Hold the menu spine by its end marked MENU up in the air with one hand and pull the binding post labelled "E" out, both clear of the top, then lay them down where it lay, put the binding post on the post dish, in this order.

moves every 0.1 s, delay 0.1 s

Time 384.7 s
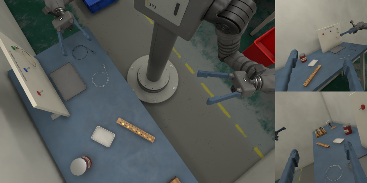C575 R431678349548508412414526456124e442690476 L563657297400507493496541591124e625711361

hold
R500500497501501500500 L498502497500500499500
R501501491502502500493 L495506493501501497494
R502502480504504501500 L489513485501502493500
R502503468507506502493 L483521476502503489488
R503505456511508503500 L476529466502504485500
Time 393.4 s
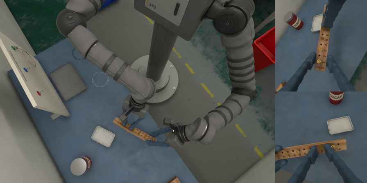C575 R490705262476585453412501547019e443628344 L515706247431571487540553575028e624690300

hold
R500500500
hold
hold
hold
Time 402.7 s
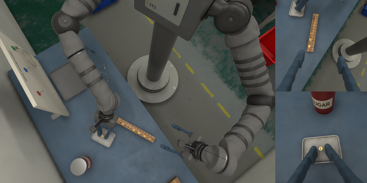C575 R457728250479582447407500537021e434638350 L537701251451582529550499587089e628670286

R500494501
R501487503
R503472507
R505459511500500500524
R507446518
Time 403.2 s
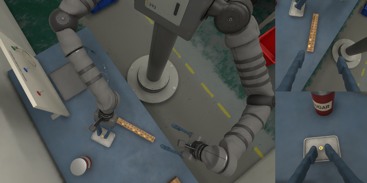C575 R457724252479582447407500537021e433636351 L537701251451582529550499587089e628670286

R509440524500500500540
R510440527501500500540
R511445526501500500540e489455515
R509457521501500500540e493463512
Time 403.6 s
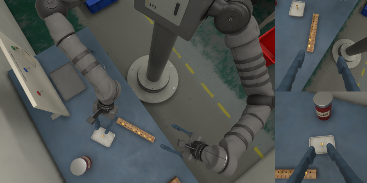C575 R460705259479582446407500536044e428623355 L537701251451582529550499587089e628670286

R506469515501500500532
R503483509
R501491504
R501497502
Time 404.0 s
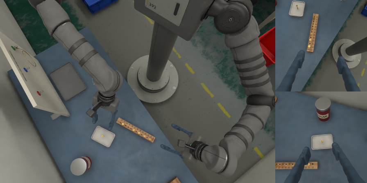C575 R462696263479582447407500536064e426613358 L537701251451582529550499587089e628670286

hold
hold
hold
hold
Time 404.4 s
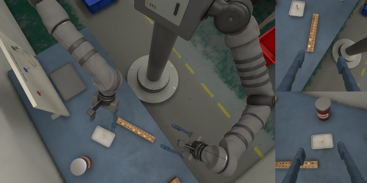C575 R462695264479582447407500536090e426612358 L537701251451582529550499587089e628670286

hold
hold
hold
hold
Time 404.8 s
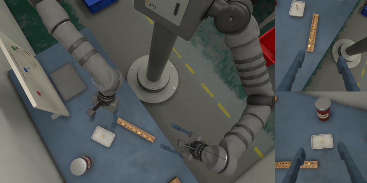C575 R462695264479582447407500536090e426612358 L537701251451582529550499587089e628670286

hold
hold
hold
hold
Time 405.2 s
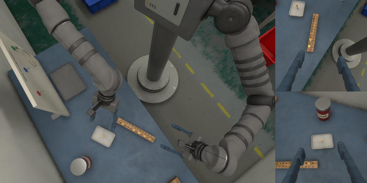C575 R462695264479582447407500536090e426612358 L537701251451582529550499587089e628670286

done
